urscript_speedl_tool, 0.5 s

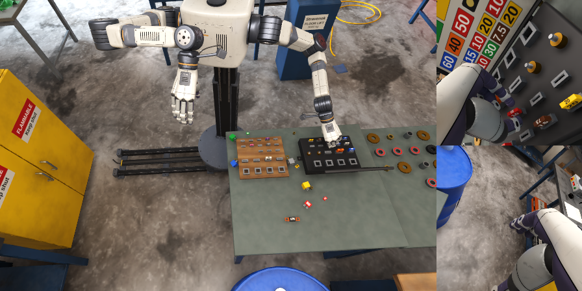R -111 639 524, 0 100 0, -22 0 -98, 96, tips 15 -12 123, 21 106 124, 4 106 125, -13 107 122, -28 104 102. L 524 1067 622, 38 93 -1, -7 5 100, 7, tips 15 -31 125, 15 -62 126, 7 -44 74, -10 -40 66, -21 -39 59. Base. Camera 2019, -3 86 50, 100 4 0

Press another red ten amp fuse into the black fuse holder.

speedl(in_tool([0.000, 0.000, 0.000, 0.00, 0.00, 0.00]), a=5) # right
rq_move(0) # right
set_thumb([0.000, 0.000, 0.000]) # right
set_index([0.000, 0.000, 0.000]) # right
set_middle([0.000, 0.000, 0.000]) # right
set_ring([0.000, 0.000, 0.000]) # right
set_little([0.000, 0.000, 0.000]) # right
speedl(in_tool([0.000, 0.000, 0.000, 0.00, 0.00, 0.00]), a=5) # left
rq_move(255) # left
set_thumb([0.001, -0.021, 0.000]) # left
set_index([0.004, 0.023, 0.000]) # left
set_middle([0.000, 0.000, 0.000]) # left
set_ring([0.000, 0.000, 0.000]) # left
set_little([0.000, 0.000, 0.000]) # left
set_base([0.000, 0.000, 0.000])
